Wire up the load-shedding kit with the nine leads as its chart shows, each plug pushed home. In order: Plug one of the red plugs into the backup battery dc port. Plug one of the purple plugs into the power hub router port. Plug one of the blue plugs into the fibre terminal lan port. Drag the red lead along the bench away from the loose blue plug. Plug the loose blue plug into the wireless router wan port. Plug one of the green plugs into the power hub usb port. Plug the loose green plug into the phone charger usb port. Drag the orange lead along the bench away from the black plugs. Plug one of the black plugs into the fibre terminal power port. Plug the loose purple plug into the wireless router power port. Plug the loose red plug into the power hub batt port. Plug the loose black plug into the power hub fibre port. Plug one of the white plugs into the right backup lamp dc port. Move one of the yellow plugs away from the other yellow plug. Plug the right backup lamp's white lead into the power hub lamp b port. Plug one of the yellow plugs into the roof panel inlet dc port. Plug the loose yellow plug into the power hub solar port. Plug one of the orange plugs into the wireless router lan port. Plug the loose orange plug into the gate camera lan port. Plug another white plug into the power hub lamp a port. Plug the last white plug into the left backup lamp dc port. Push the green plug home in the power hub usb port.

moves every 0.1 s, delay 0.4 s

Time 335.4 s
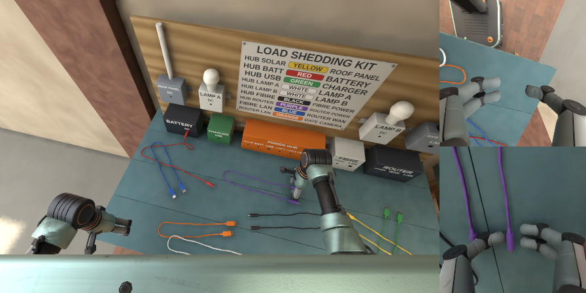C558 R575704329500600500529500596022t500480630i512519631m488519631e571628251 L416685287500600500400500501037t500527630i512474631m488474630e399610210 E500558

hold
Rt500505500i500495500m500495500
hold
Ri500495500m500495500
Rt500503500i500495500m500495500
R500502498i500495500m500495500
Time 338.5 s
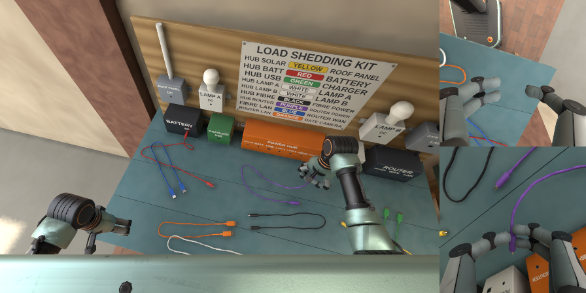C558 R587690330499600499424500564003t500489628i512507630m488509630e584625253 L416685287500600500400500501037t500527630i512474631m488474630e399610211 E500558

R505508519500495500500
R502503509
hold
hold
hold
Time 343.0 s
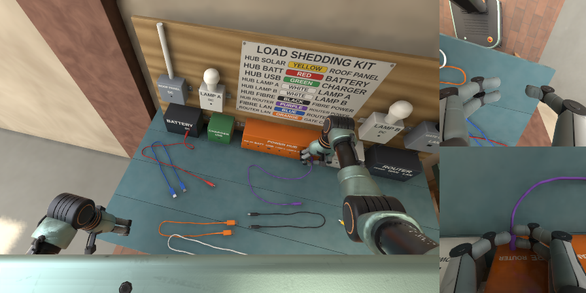C558 R595695352499600497403500522003t500489629i512507630m488510631e582616280 L417685287500600501400500501037t500527630i512474631m488474630e399610212 E500558

R500499497
R500498497
R500498497
hold
hold
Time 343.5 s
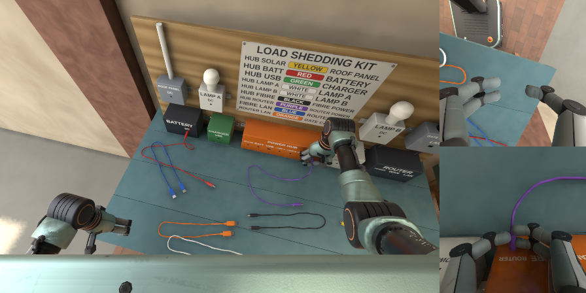C558 R594695350499600499402500522003t500489629i512507630m488510631e582618274 L416685287500600500400500501037t500527630i512474631m488474630e399610210 E500558

R500499498t500517488i500487492m500484490
R500499499t500505495i500499497m500497496
R500498498t500490500i500514500m500511499
R500497496t500484501i500515500m500515499
R499489492t500483503i500518502m500516500
R497481486t500491502i500510501m500509500
R492480471501501500500
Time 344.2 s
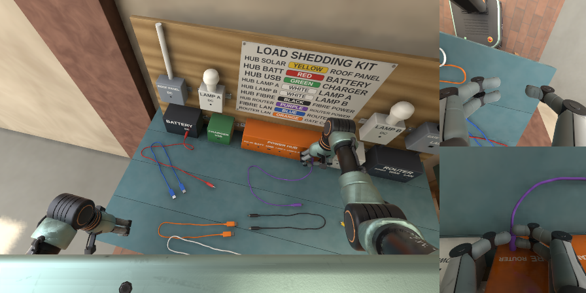C558 R594695350499600499402500522005t500488629i512508629m488511631e582618274 L416685286500600500400500501037t500527630i512474631m488474630e398610210 E500558

R488485458501505500500t500501499i500501500
R483490460501517500500
R481493471500529500500
R481497484500536500500
R483500493499538500500
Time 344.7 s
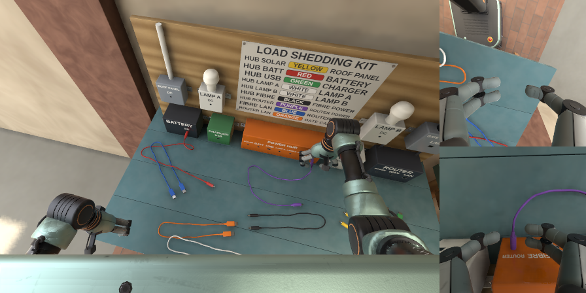C558 R592688341500600500403500523037t500472631i512526631m488526630e584623259 L416685286500600500400500501037t500527630i512474631m488474630e398610210 E500558

R484501498499539501500
R485501500500538501500m500499500
R485501500500539500500
R485501499500538500500
R485500500500539500500
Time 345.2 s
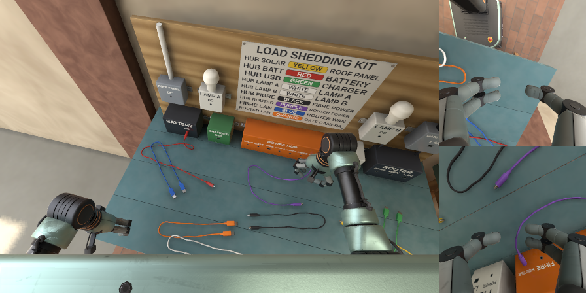C558 R583686331500600500430500571036t500473630i512526631m488527630e580626252 L416685287500600500400500501037t500527630i512474631m488474630e399610211 E500558

R485500500500539500500
R485501501500539500500
R484501501500539500500
R485501501500538500500
R486500500500537500500
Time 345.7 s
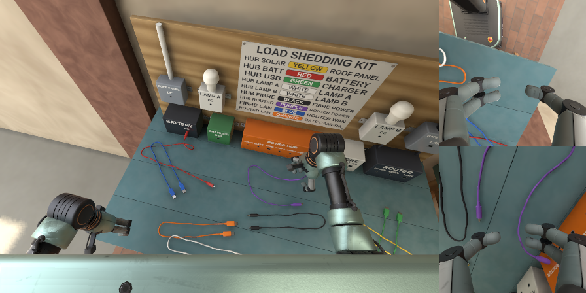C558 R575687332500600500492500600036t500473630i512526631m488526630e572628252 L416685287500600500400500501037t500527630i512474631m488474630e399610211 E500558

R486500500500537500500
R486501500500538500500
R485501500500538500500
R485501501501538500500
R486501501501538500500
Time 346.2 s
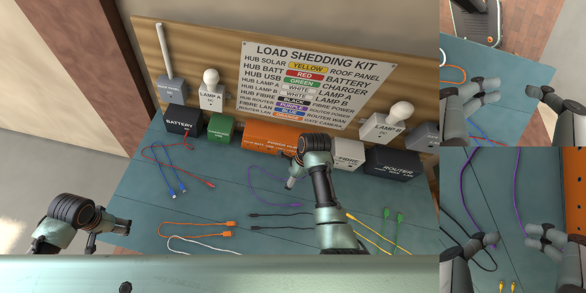C558 R567688332500600500559500581036t500473630i512526631m488526630e565628253 L416685287500600500400500501037t500527630i512474631m488474630e399610210 E500558

R486501500500537500500
R488500500500533500500
R491500500500524500500
R495500499500514500500
R498499499500505501500
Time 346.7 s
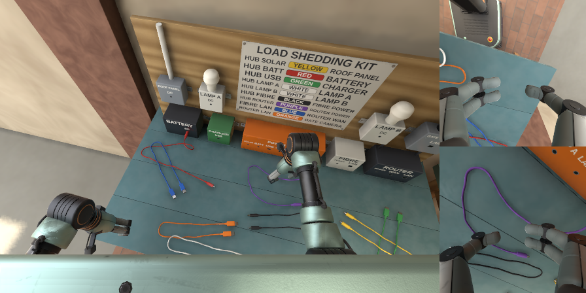C558 R559689333500600500597500524036t500473630i512526631m488526630e558628253 L416685287500600500400500501037t500527630i512474631m488474630e399610210 E500558

hold
hold
B500500501
B497502507
B493504520
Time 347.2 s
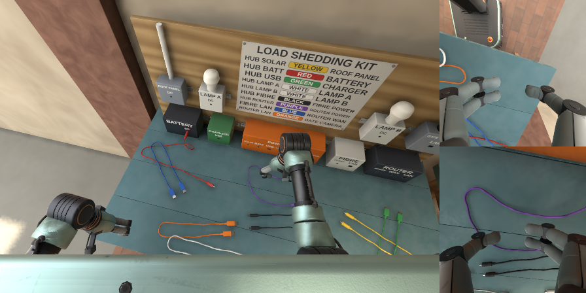C558 R555689333500600500600500495036t500473630i512526631m488526630e556628254 L417685286500600500400500501037t500527630i512474631m488474630e399610210 E500558

R500499498 B488507534
B483509547
B479511558
B475513568
B474514573
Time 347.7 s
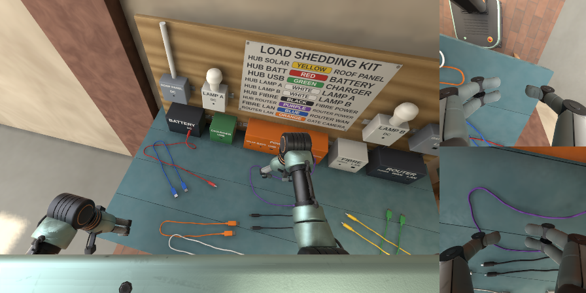C558 R555689333499600500600501495036t500473630i512526631m488526630e554628253 L416685286500600500400500501037t500527630i512474631m488474630e398610207 E500558

B473514575
B473513577
B475512571
B477512566
B479511558
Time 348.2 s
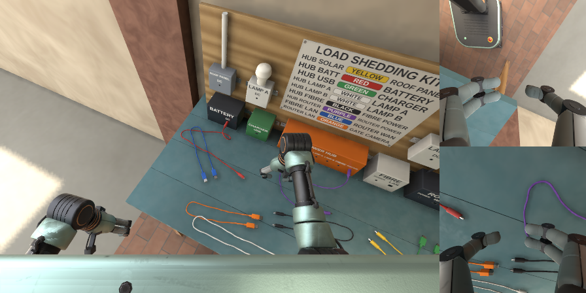C558 R555689333500600500600500495036t500473630i512526631m488526630e554628254 L417685286500600500400500501037t500527630i512474631m488474630e398610206 E500558

B483509546
B489506532
B494503518
R503501501500500500500
hold
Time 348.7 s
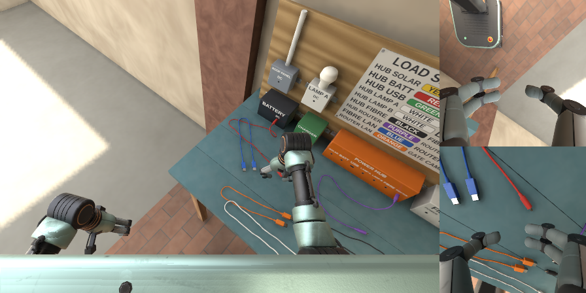C558 R556689334500600500600500495036t500473630i512526631m488526630e555628254 L417685287501600500400501501037t500527630i512474631m488474630e399610209 E500558

hold
hold
hold
R499498498
hold
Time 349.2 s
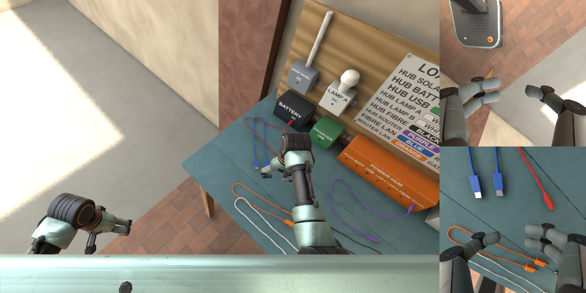C558 R555689333500600500600500495036t500473630i512526631m488526630e555628254 L416685287500600500400500501037t500527630i512474631m488474630e398610210 E500558

hold
hold
R499501508
R496502518
R494503528
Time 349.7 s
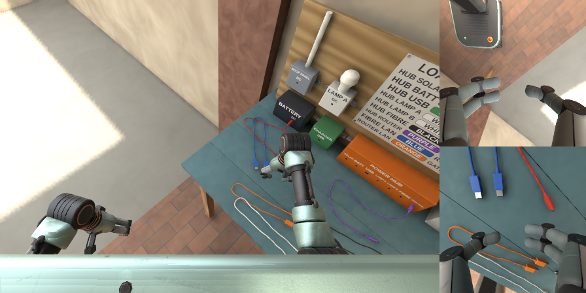C558 R555689333500600500600500495036t500473630i512526631m488526630e556628254 L417685287500600500400500501037t500527630i512474631m488474630e399610211 E500558

R493504534500501500500
R493504537
R493504536
R494503529
R496502520
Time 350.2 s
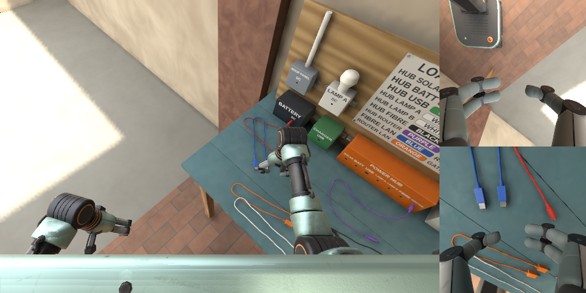C558 R553690342500600500600500495036t500473630i512526631m488526630e555625265 L416685287500600500400500501037t500527630i512474631m488474630e399610211 E500558

R498500509
hold
R500499499
hold
hold
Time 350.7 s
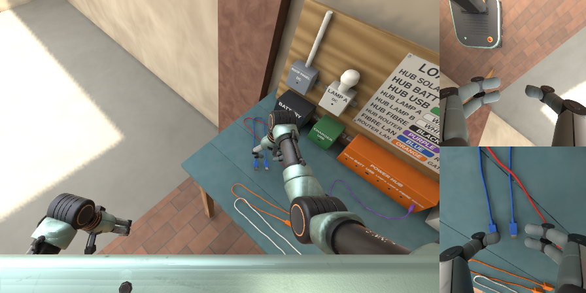C558 R550693357500600500600500494036t500473630i512526631m488526630e554618280 L417685286500600500400500501037t500527630i512474631m488474630e399610210 E500558

R503509498t500504500i500496500m500496500
R504518496500499500500t500503499i500498499m500498500
R504521496t500509496i500493497m500493497
R503517497t500500499i500499500m500499500
R506512498501498500500t500506497i500493498m500494498
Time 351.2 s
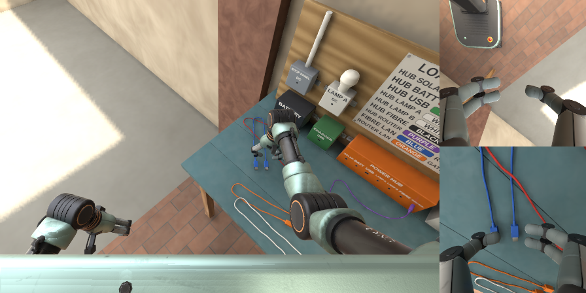C558 R550693358500600500600500494035t500473630i512526631m488526630e554618280 L416685286500600500400500501037t500527630i512474631m488474630e399610210 E500558

R509507499501496500500t500499502i500500502m500500502
R511503499500494500500t500503500i500496500m500496500
R511501499500494500500t500498502i500502501m500502501
R507504498500497500500t500498502i500502501m500502501
R502506498500501500500t500497502
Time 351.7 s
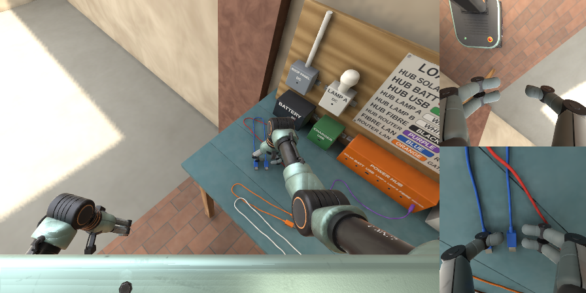C558 R552702357500600500600500497022t500480627i512519629m488519629e556617282 L417685286500600500400500501037t500527630i512474631m488474630e399610210 E500558

R500504499
hold
hold
hold
Rt500505500i500495500m500495500
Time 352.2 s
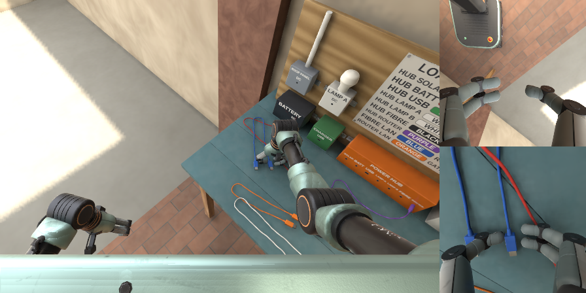C558 R555704357500600500600500502025t500479629i512520630m488521630e558616283 L416685286500600500400500501037t500527630i512474631m488474630e399610210 E500558

hold
Rt500505500
Ri500496501m500496501
Rt500502501i500496501m500496501
Rt500497500i500496500m500500501
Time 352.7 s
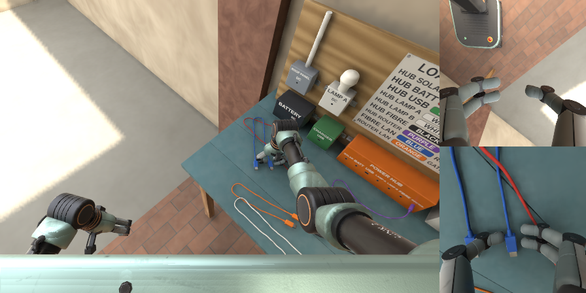C558 R556704357500600500600500501018t500482629i512517630m488517630e558616283 L417685287500600500400500501037t500527630i512474631m488474630e399610211 E500558

Rt500497500i500495500m500501500
Ri500495500
Ri500495500
Ri500496501
Ri500496501
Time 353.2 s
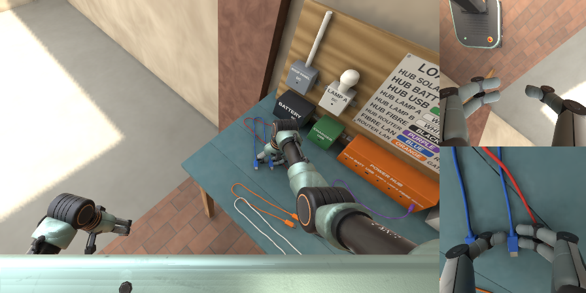C558 R556704357500600500600500501014t500482629i512512630m488515630e558616283 L416685287500600500400500501037t500527630i512474631m488474630e399610210 E500558

Rt500505499i500498499m500498499
Rt500513494i500494495m500491496
Rt500519489i500488491m500485492
R500496498t500519488i500486491m500484492
R500489499i500485491
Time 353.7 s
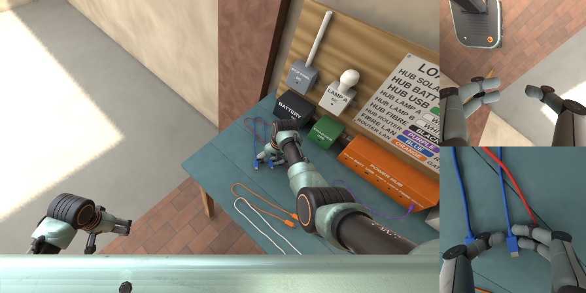C558 R556704357500600500600500501012t500482629i512506630m488515630e558616283 L416685286500600500400500501037t500527630i512474631m488474630e399610210 E500558

R500481497500497502500t500519488m500484492
R501477492500493504500t500519487i500484491
R503476485500485507500t500520487m500483491
R503478479499476510500
R503481477497469510500
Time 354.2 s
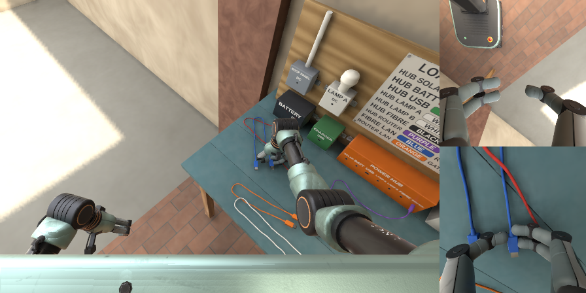C558 R555700356499600500600501503007t500485629i512506629m488513630e558618280 L416685286500600500400500501037t500527630i512474631m488474630e399610210 E500558

R503485480497465508500t500520486i500483489m500482490
R501490485498464505500
R500494489499463502500
R500496491500463500500
R500497492502464499500
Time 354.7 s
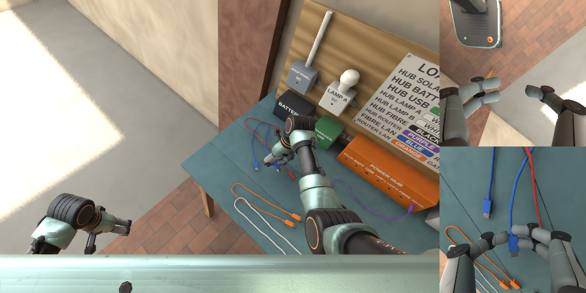C558 R556690347486599494588515545007t500486629i512506630m488513631e563622272 L416685286500600500400500501037t500527630i512474631m488474630e398610211 E500558

R500498493503464498500
R500499493503464499500
R500498494503464499500
R501499493503464499500
R500499493503463500500
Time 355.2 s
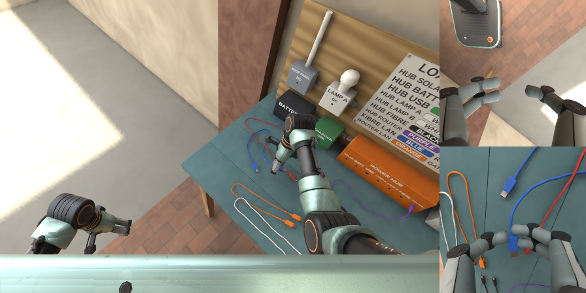C558 R556688342493599488541514590007t500486629i512506630m488513631e560623270 L416685286500600500400500501037t500527630i512474631m488474630e399610210 E500558

R500499493503464501500
R501498493503464501500
R501498493502464501500
R501498493502464501500
R501499493502463502500
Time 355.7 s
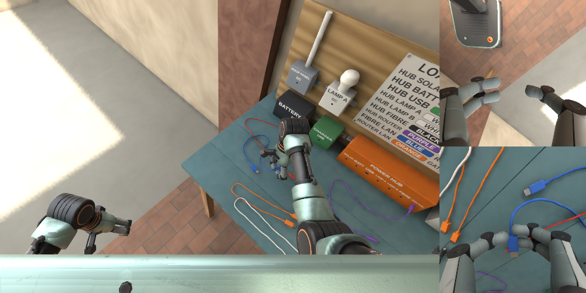C558 R556688339500600491477509597007t500486630i512506630m488513631e557625265 L416685286500600500400500501037t500527630i512474631m488474630e399610210 E500558

R501499493502464503500
R501499493502463503500
R501499494502467502500
R501499495501473502500
R501498496500482502500
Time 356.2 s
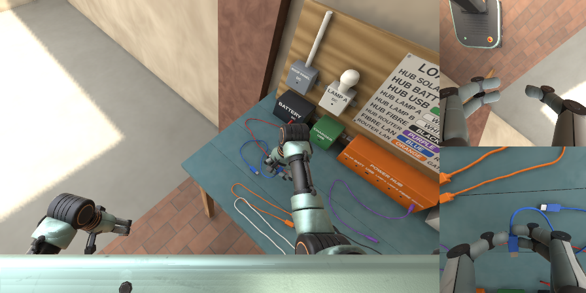C558 R556688336501600496422503562007t500486630i512506630m488513631e556627259 L416685286500600500400500501037t500527630i512474631m488474630e399610210 E500558

R501499498500491501500
hold
hold
hold
B500498498
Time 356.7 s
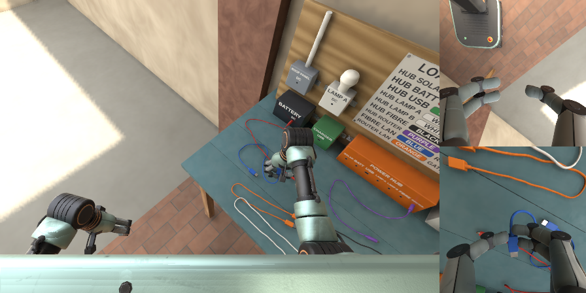C558 R556687335499600498403500526007t500486630i512506630m488513631e557627256 L416685287500600500400500501037t500527630i512474631m488474630e399610210 E500558

B499490490
B497479478
B495467466
B493456455
R506500498 B491448446
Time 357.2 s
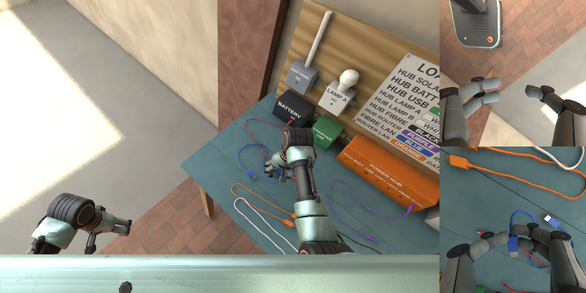C558 R557687335500600498403500525007t500486630i512506630m488513631e558627256 L417685286501600500400501501037t500527630i512474631m488474630e400610210 E500558

B489440438
B488435432
B488434430
B488434429
B488435431
